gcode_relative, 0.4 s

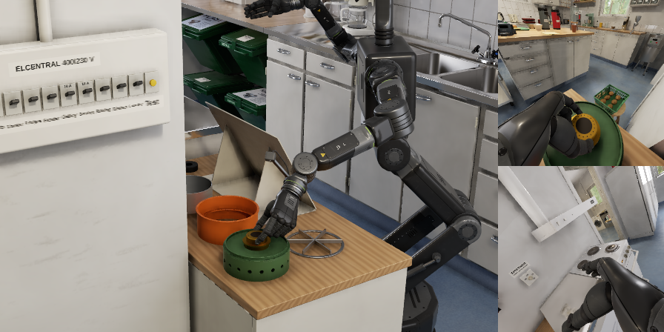R 449 -345 1264, 60 73 -33, 78 -62 5, 96, tips 15 -12 123, 21 106 124, 4 106 125, -13 107 122, -28 104 102. L 432 805 890, 62 7 -78, 11 -99 0, 32, tips 14 -13 124, 15 -76 125, 6 -45 63, -10 -43 56, -22 -42 51. Base. Camera 416 2568 1782, 2 -93 -37, -100 -3 1

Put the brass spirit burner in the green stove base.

T2 G91 G1 X0.2 Y0.0 Z-10.3 A0.0 B0.0 C0.0 S16.8
